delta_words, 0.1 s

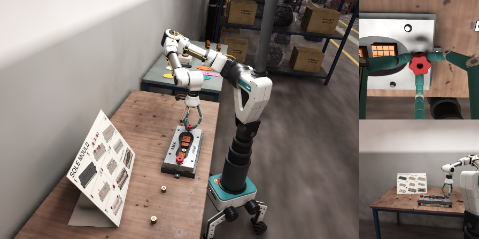R 110 815 1182, -1 100 0, 65 1 76, 30, tips 0 -20 199, 19 10 199, -18 12 199. Base. Camera 900, 4 55 84, 100 -7 0

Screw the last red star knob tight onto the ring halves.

R right 4 up 1 away 2 tipaway 0 close 15t500511497i481495494m517490494 B500500500
